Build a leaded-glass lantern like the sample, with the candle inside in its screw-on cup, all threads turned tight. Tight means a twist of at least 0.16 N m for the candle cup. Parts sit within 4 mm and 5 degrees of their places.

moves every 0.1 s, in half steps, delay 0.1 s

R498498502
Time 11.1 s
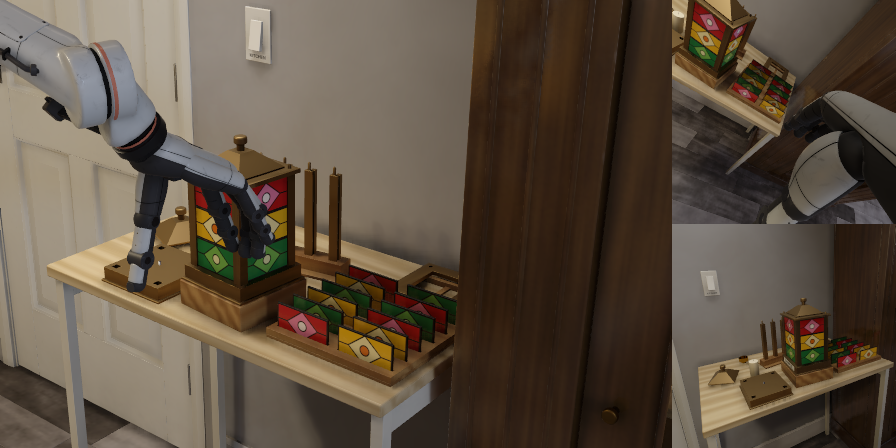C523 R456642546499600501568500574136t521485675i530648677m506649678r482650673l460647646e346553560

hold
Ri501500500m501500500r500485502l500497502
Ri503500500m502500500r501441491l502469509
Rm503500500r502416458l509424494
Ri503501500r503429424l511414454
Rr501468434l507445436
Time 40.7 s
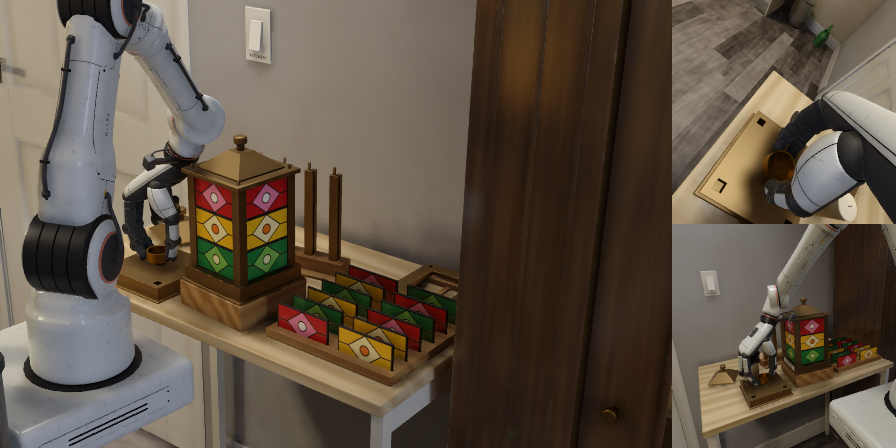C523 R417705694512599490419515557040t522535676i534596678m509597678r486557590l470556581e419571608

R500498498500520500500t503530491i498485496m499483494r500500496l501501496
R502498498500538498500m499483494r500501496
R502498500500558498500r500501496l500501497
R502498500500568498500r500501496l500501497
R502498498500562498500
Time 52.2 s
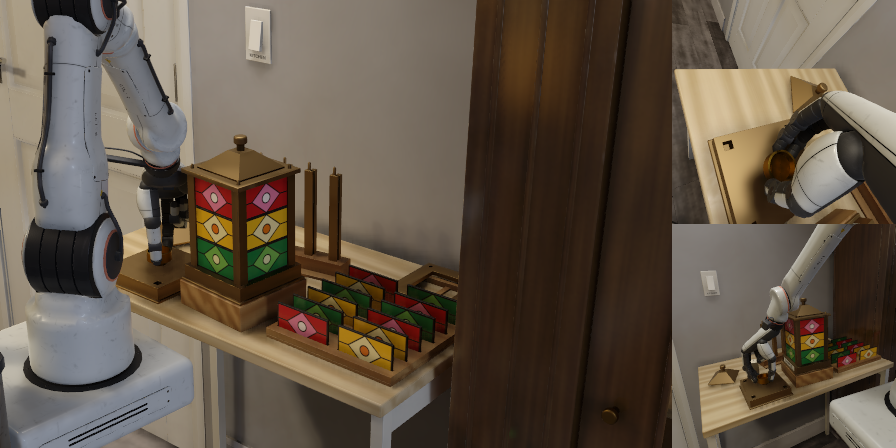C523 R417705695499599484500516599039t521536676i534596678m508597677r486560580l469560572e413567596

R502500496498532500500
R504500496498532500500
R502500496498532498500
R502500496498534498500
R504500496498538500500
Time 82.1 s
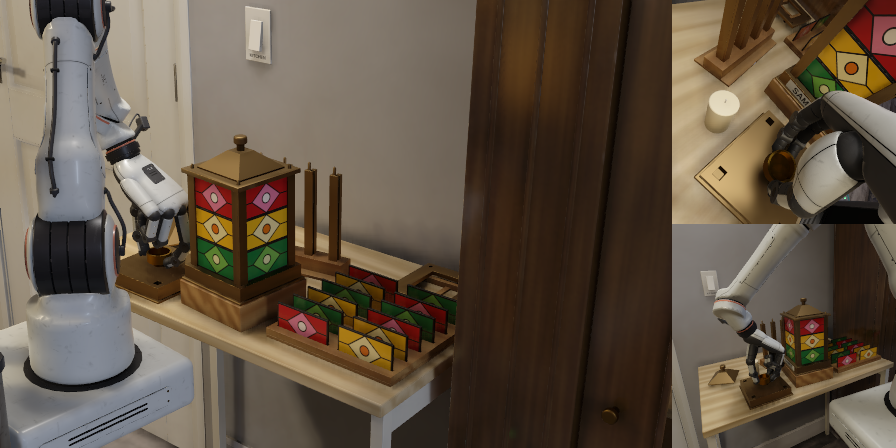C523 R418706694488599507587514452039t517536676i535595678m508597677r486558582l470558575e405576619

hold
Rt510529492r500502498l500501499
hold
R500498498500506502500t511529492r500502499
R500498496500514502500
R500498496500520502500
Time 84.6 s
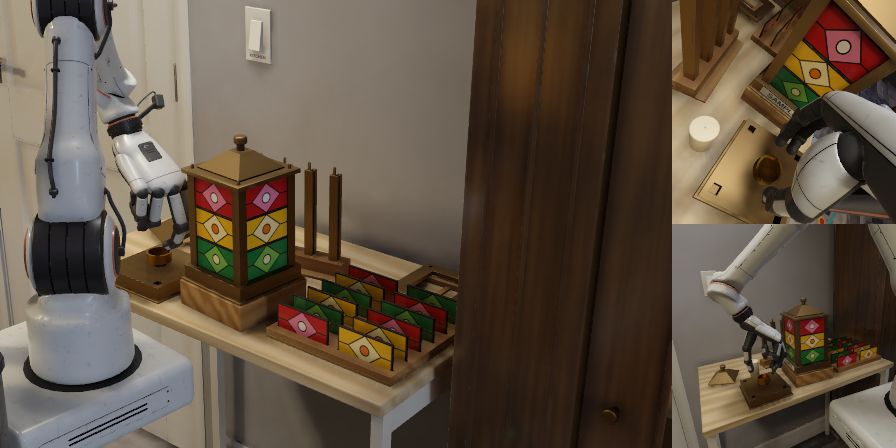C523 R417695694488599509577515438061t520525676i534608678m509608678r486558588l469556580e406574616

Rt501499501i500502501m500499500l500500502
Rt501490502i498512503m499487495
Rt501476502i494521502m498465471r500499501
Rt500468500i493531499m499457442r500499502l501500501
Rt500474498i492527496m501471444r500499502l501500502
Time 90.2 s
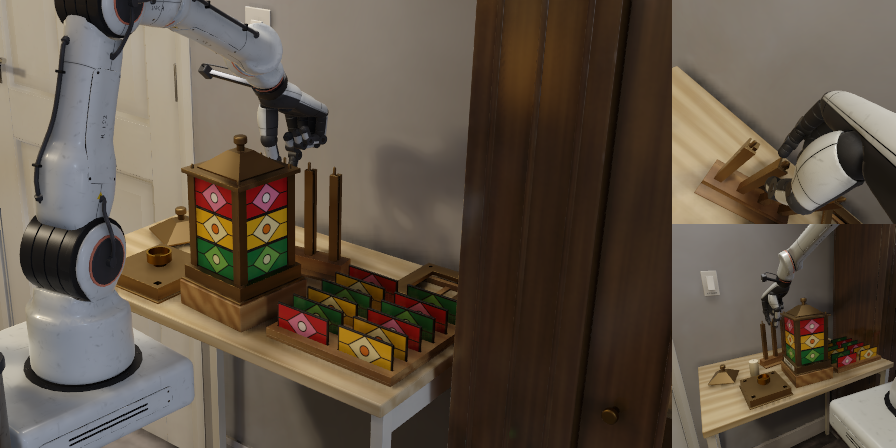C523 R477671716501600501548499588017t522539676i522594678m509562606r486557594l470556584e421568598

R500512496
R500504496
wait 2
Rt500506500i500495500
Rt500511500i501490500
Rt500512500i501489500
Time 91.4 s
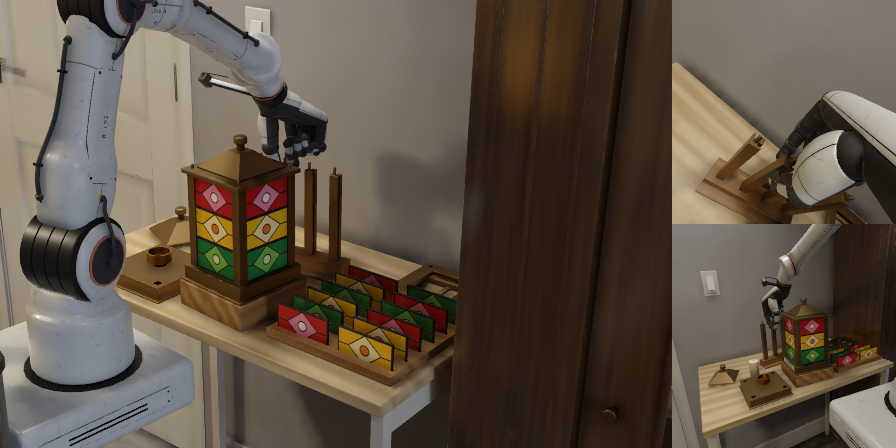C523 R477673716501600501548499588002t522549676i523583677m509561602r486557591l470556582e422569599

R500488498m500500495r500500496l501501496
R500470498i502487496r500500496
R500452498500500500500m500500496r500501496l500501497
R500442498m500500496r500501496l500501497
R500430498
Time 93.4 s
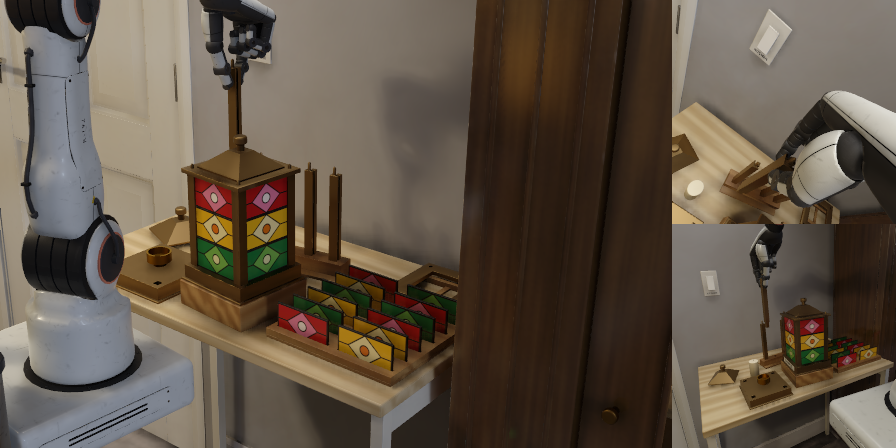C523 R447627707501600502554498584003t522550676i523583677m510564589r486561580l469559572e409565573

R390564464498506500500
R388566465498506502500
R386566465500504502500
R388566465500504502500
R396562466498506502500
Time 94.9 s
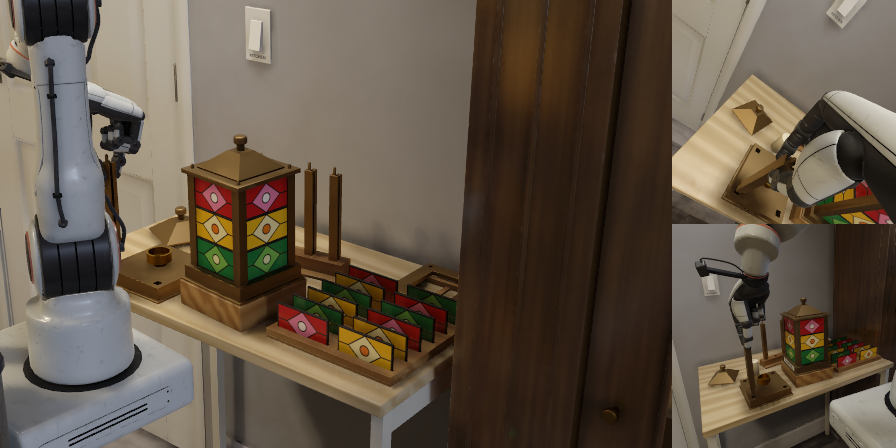C523 R397665692503600502561497579003t522550676i523583677m510564589r486561580l469559572e413565570

hold
hold
hold
hold
hold
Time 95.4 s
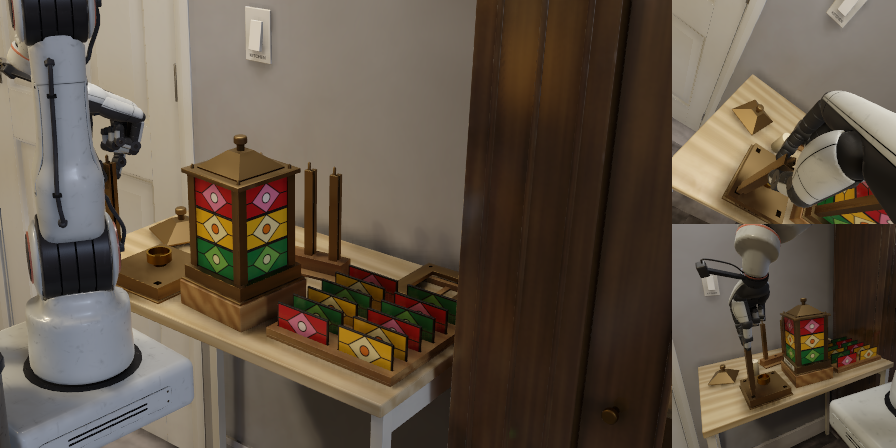C523 R397665692502600502561497579003t522550676i523583677m510564589r486561580l469559572e413565570

R502498500
hold
hold
hold
R502500498500502500500
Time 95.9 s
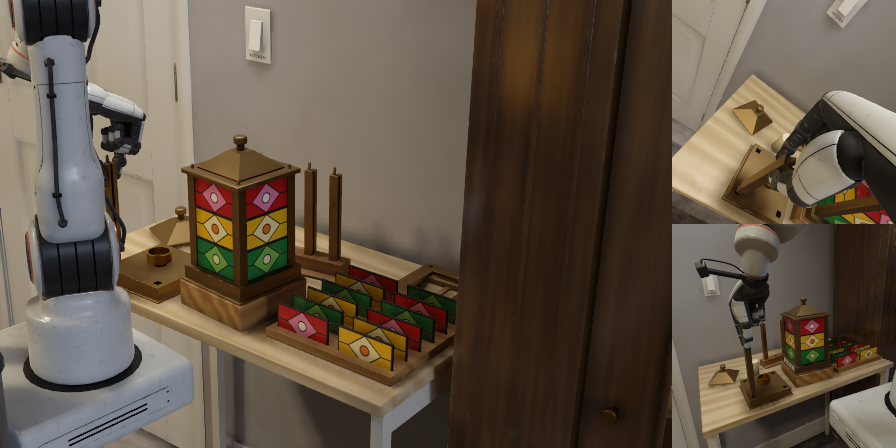C523 R397665692502600502561497579003t522550676i523583677m510564589r486561580l469559572e413565570

R500504496500504498500
R500506498
R502506498500502500500
R504504498
R504504498500502500500
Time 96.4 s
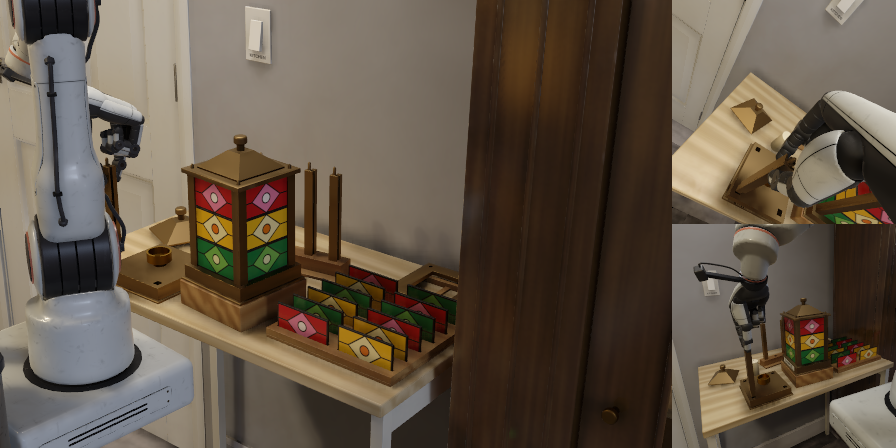C523 R397667692503600502562497578003t522550676i523583677m510564589r486561580l469559572e412565571

R504506500
R504508500
R502508498
R502508498
hold
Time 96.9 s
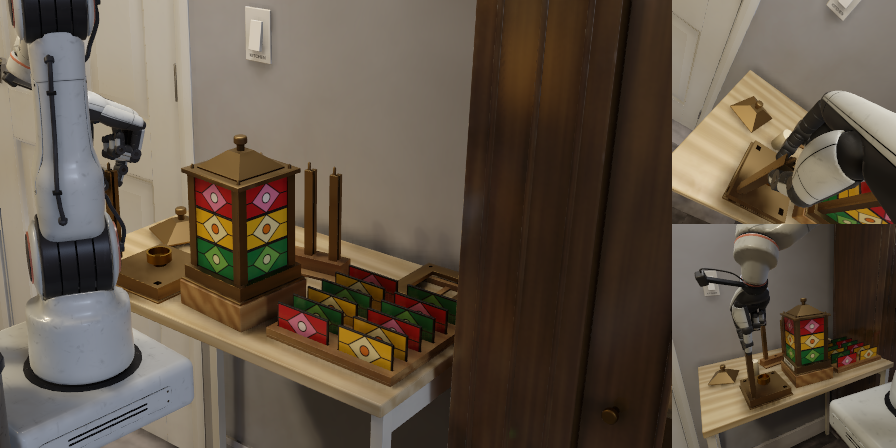C523 R397669692503600502563497578003t522550676i523583677m510564589r486561580l469559572e412565573

R502500498
hold
hold
R500506498
R500514498
R502518498
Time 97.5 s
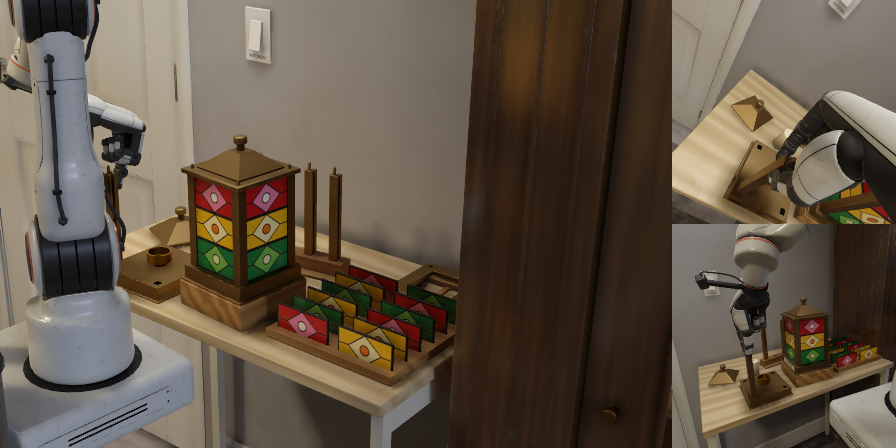C523 R397671692503600502563497578003t522550676i523583677m510564589r486561580l469559572e411565574

R504516498
R502508498
hold
R502500498
hold
R502502498t501510497i501490497
Rt500503499i500497499
Rt500499500i500501500
Rt500499500i500501500
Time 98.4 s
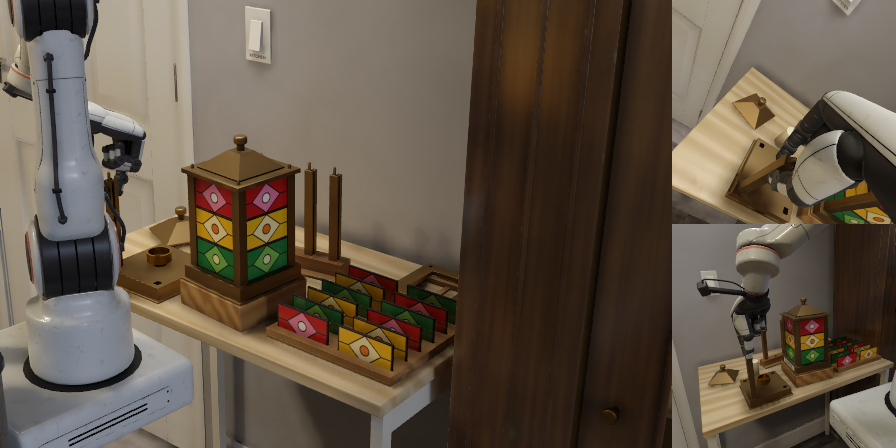C523 R397673692503600502563496578004t521549676i522584678m510564589r486561580l469559572e411565574

R502498498t500498500i500502500
R502486500t500498500i500502500
R502472500t500494500i499506500m500499502r500499502l500499502
R502454498t500492500i499508500m499501505r500498506l501497504
R502438498m499499506r500498505l501497507
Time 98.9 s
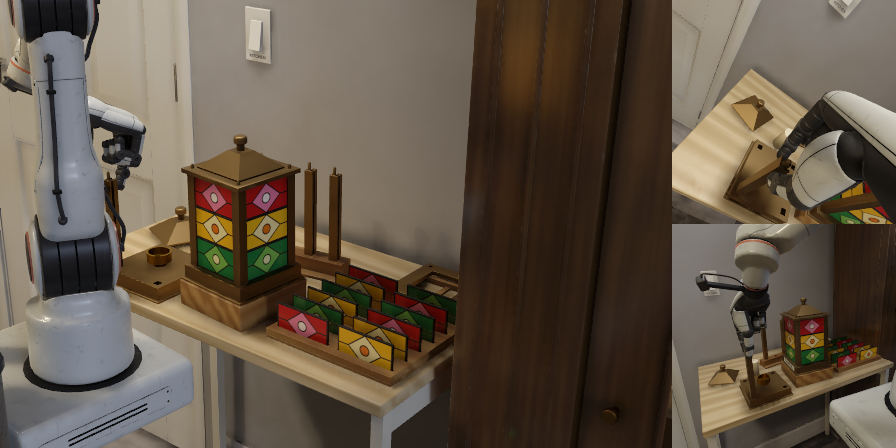C523 R397668692503600502563496578013t521543676i522591678m510563591r486559582l469558574e412565572

R506432502m499499511r500498510l501499504
R516438505r500499507l500500503
R541458518498496500500m500501505r500499506l500500502
R568482528498494502500m500500503r500500503l500500502
R597494540500494502500m500500503l500500502
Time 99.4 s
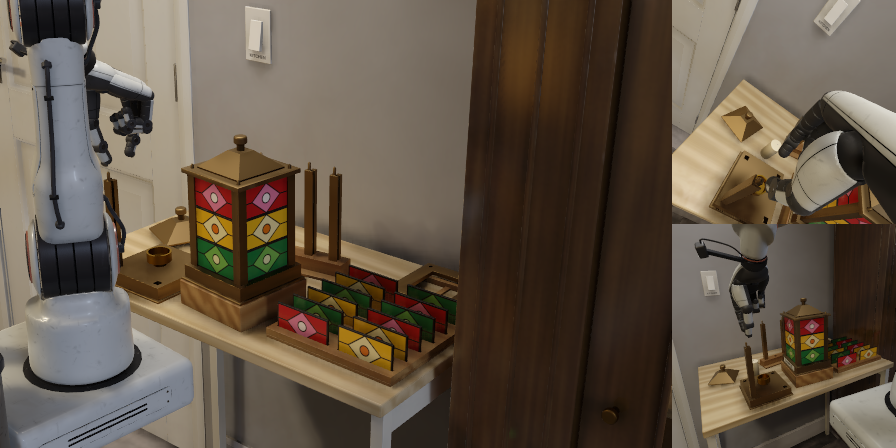C523 R405655696502600501561498579018t521539676i522595678m509562602r486557593l469556580e412565569

R617494549502492500500l501500502
R625496553502490500500t500499500m500500502l501500502
R627496555502490500500l501500503
R627494555502492498500m500500501
R625494553502492498500
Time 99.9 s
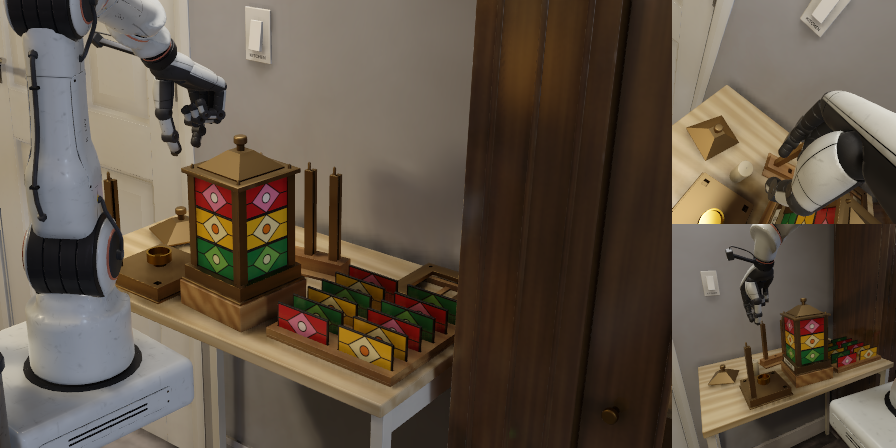C523 R437654711500600500553500584019t521538676i522595678m509562605r486557594l470556584e411565580

R623494551502492498500
R613496547504494498500
R590496537504496498500
R564500524504496498500l500499500
R535508512
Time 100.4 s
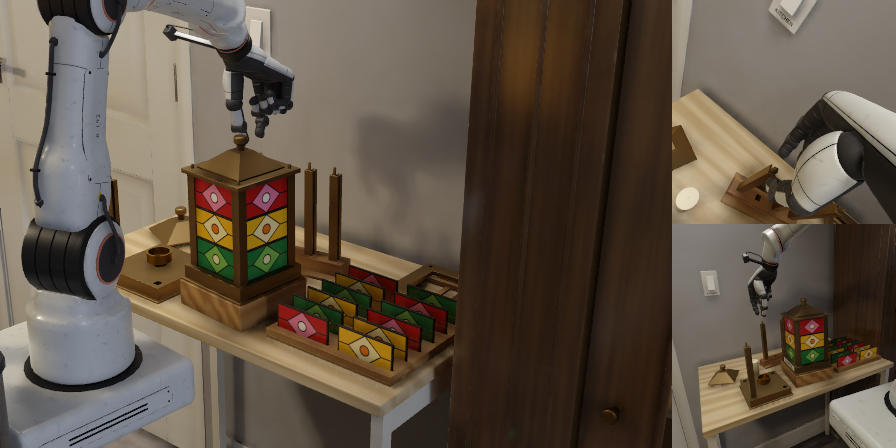C523 R463654722500600500548500588019t521538676i522595678m509562605r486557594l470556584e417567595

R512518503
R502514498
hold
R500498496500500500500
hold
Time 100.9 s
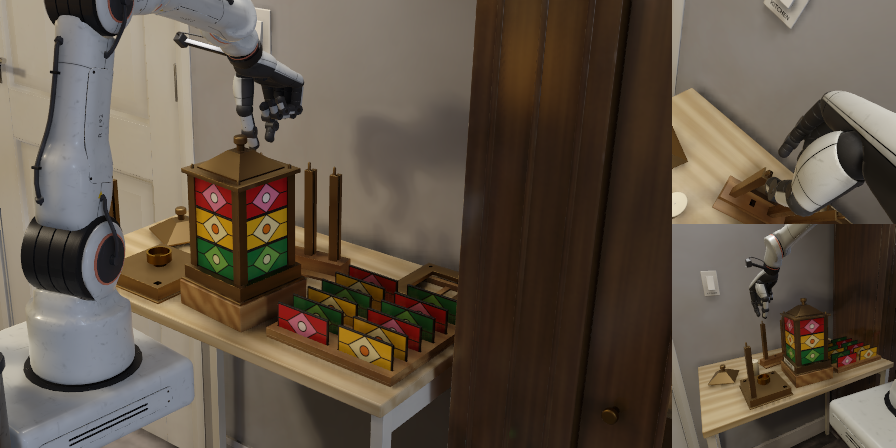C523 R465656723500600501548499588019t521538676i522595678m509562605r486557594l470555584e418568597

R500498498
hold
hold
hold
R498498496
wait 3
R500510498
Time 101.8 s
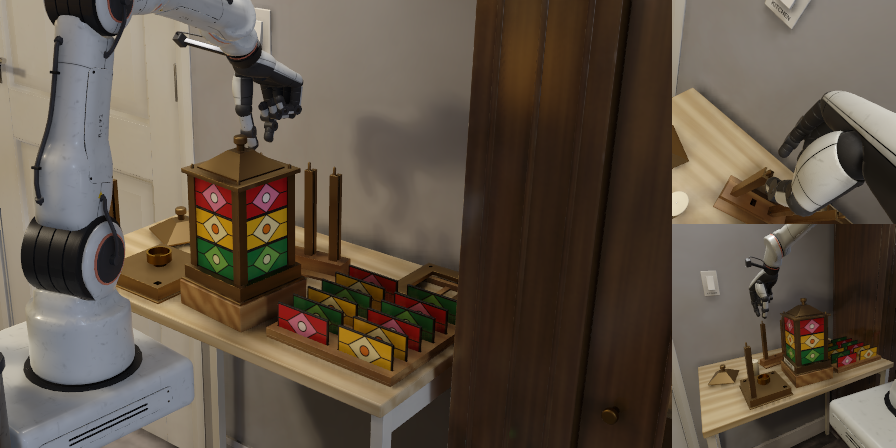C523 R465656723500600501548499588019t521538676i522595678m509562605r486557594l470555584e418568597

R500524498
R500538498500502500500
R500542496
R500546496
R502544498502500500500
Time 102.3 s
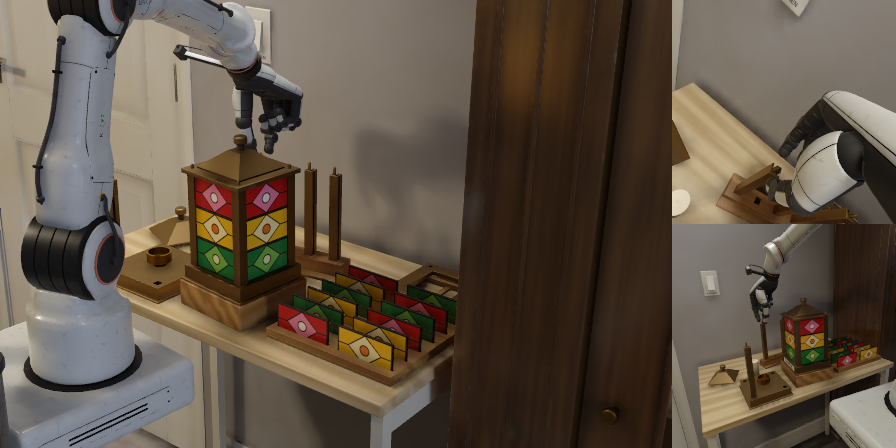C523 R465665723500600500548500587019t521538676i522595678m509562605r486557594l470555584e419568599

R500538498
R500526496
R500512496
hold
hold
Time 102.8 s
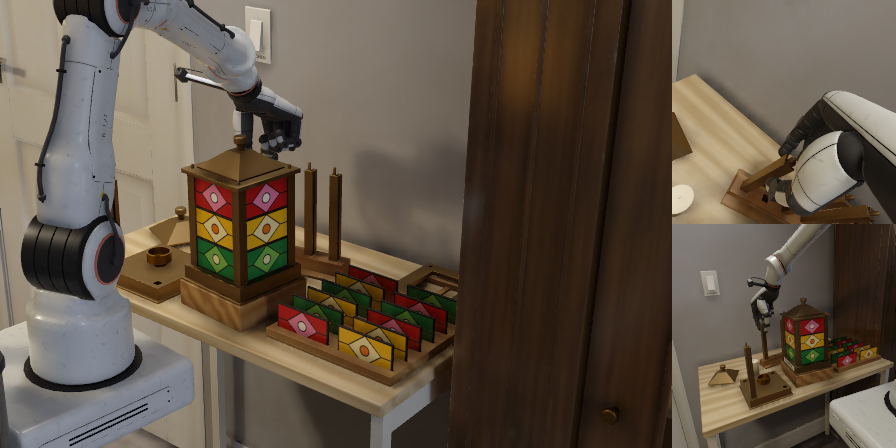C523 R465673723500600501548499587019t521538676i522595678m509562605r486557594l470555584e419569601

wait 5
Rt500504500i500496500
Rt500509501i500490501
Rt500510501i501489501
Rt500510500i500493500
Rt500505500i501494499
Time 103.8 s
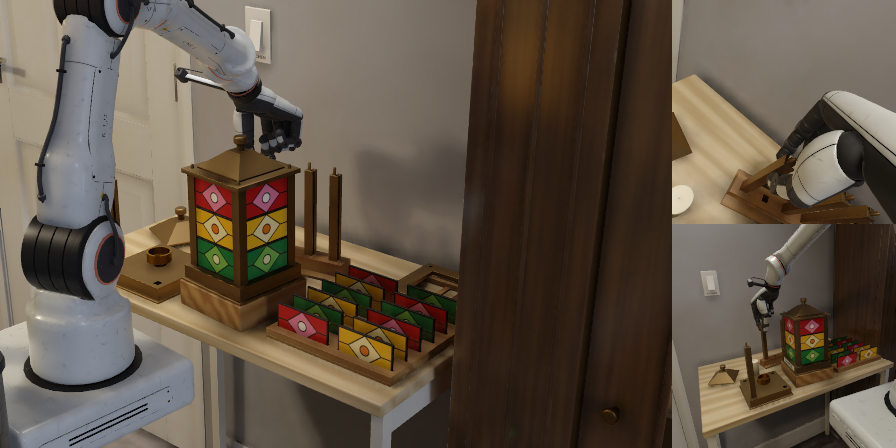C523 R465673723500600501548499587004t521548677i522585679m509562605r486557594l470555584e419569601

Rt500501499i500495498
Rt501507498i502488497m500500497r500500498l500501498
Rt502514495i503484495m500499495r500500496l501501496
R502488498t502517495i503484495r500500496
R502470496t502518495i503484495m500500495r500500496l501501496
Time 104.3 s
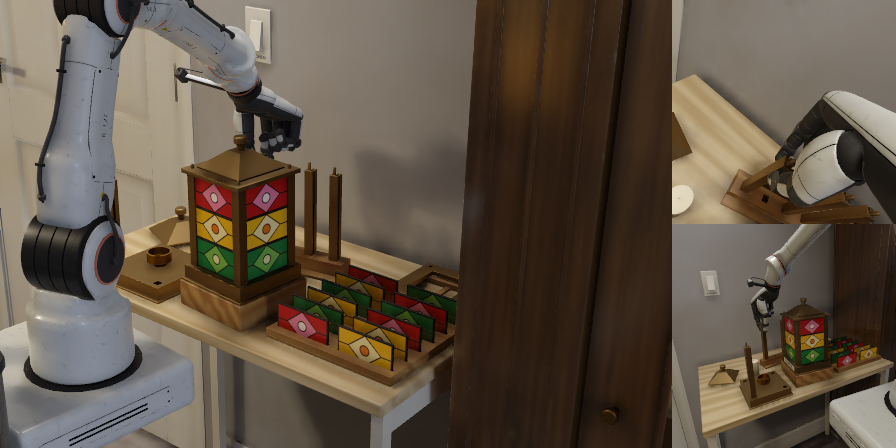C523 R465672723500600501548499587002t521548676i523582678m509561601r486557590l470556581e419569601

R500452496m500500495r500500496l501501497
R500442496t502517495r500500496l501501497
R498448496500498500500t502515495m500500496r500501496l500501497
R494460492500494500500t501513496i501486495m500500496r499501496l500501497
R483478481500486500500t502512496i501487495m500500496r499501496l500501497
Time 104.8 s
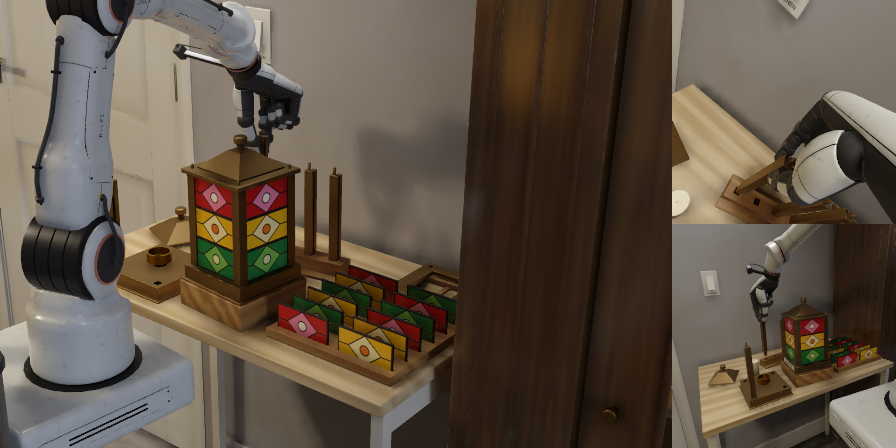C523 R464660722501600501547499588002t521549677i523582679m509562594r486558584l470558576e418568596

R472486468500476500500i501488496m500501496r499501496l500501497
R461490454500466500500
R453490445500458502500t502516495i502486495m500502498r500502498l500501498
R448488441500452502500t502516495i503484495m500501498
R446488437500450502500t502517495r500502499
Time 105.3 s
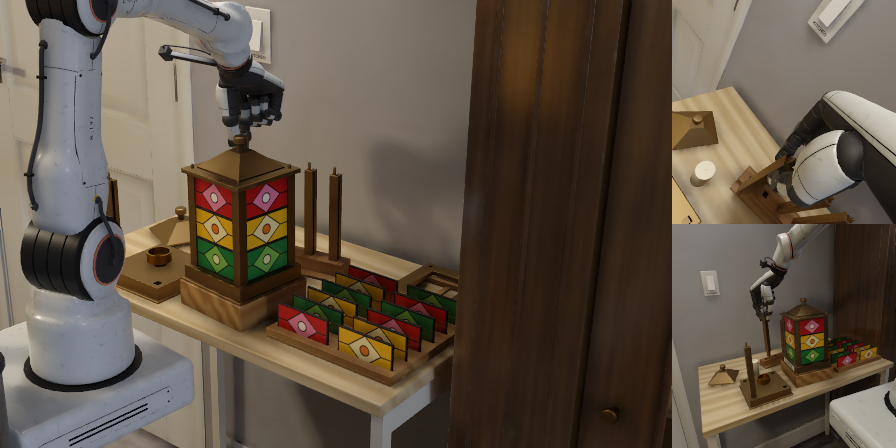C523 R453658710501600502515498599003t522549676i523582678m509564590r486559580l469559572e414565584

R444490435498448502500r499502499
R440488431498444502500
R434486428500440504500t501515495i501484494
R429486422498436504500t502514496i501485495
R427486418498434504500
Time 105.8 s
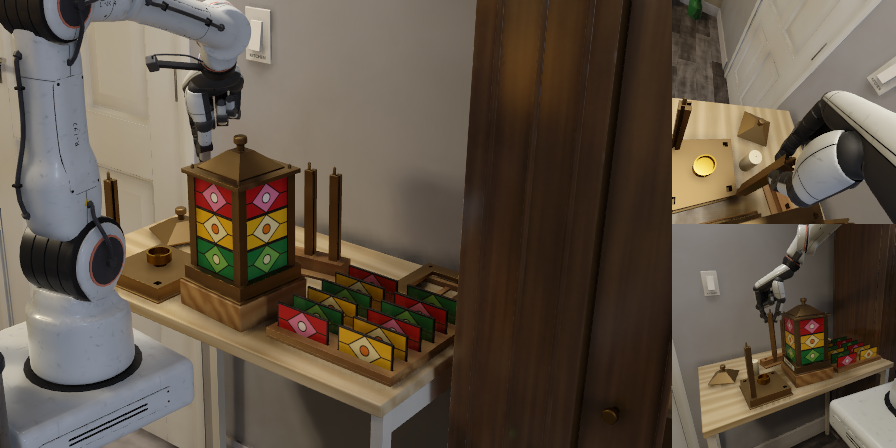C523 R436654692500600503462497593003t521548676i522582678m509564589r485561579l469560572e408565572

R427486420496434504500
R438488432496442504500
R453494445496454504500
R466502460496466504500
R476516473494478504500
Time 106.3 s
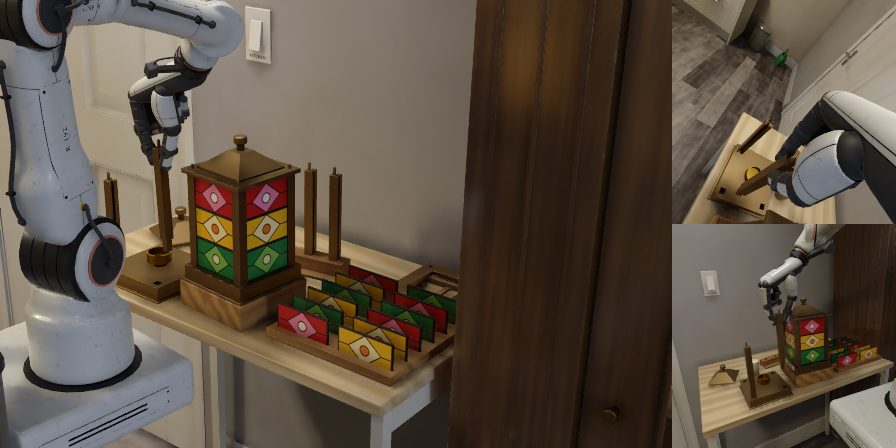C523 R422652676498600504425496566003t522548676i522582679m509564589r485561579l469560572e405566567

R487536485494488502500
R495544490t501513496i502487495
R500536496
R502528498
R502524500t502516495i503485495
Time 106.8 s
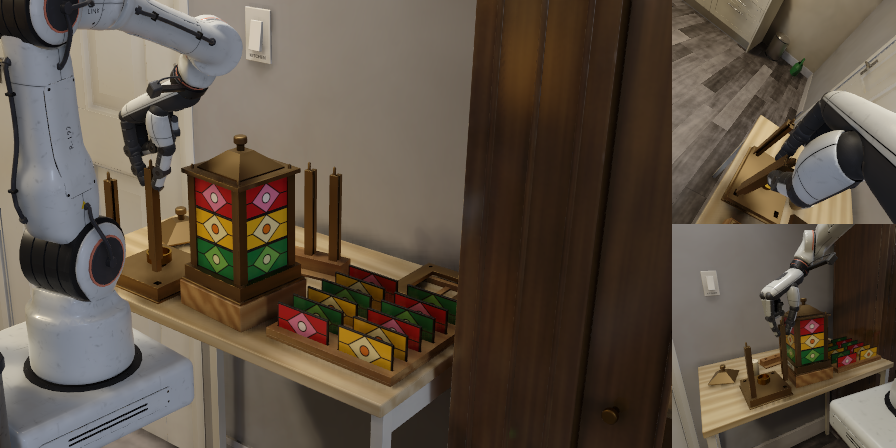C523 R419662673497600501420497560003t522548676i522582678m509564589r485561579l469560572e407565570

R502518500i503484495
Rt502517495
R500500498t502516495
hold
hold
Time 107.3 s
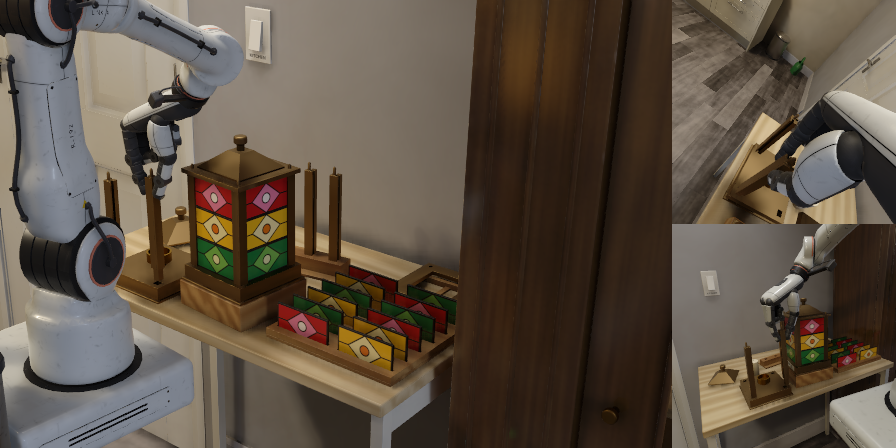C523 R419665674497600501421497561003t522549676i523582678m509564589r485561579l469560572e407565571

hold
hold
hold
R502500500
hold
hold
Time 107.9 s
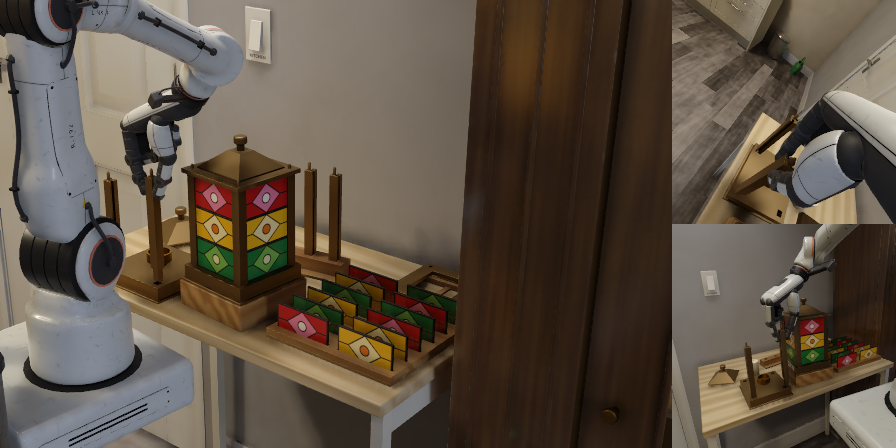C523 R419665674497600501420497561003t522549676i523582678m509564589r485561579l469560572e407565571

hold
R500500496502502502500
R500502496504504502500
R502502496504504502500
R502502498
